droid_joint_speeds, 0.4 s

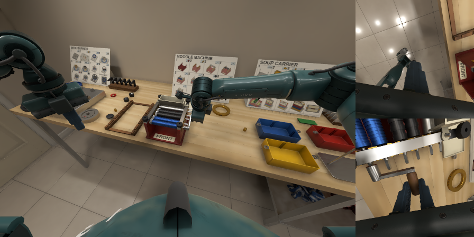R joints 100 26 -105 102 -109 78 4, 523 -94 125, 42 -10 -90, 87 -24 43, 17. L joints 115 70 -99 118 -75 100 -89, 375 308 223, 0 0 -100, 68 -73 0, 0. Torso joints 433. Base. Head 0 42. Camera 113 0 488, 74 0 -67, 0 -100 0

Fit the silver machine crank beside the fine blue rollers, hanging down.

[-0.06, 0.00, 0.08, -0.21, 0.28, -0.02, -0.26, 1.00, 0.00, 0.00, 0.00, 0.00, 0.00, 0.00, 0.00, 1.00, 0.000, 0.000, 0.000, 0.000, 0.00, 0.00]
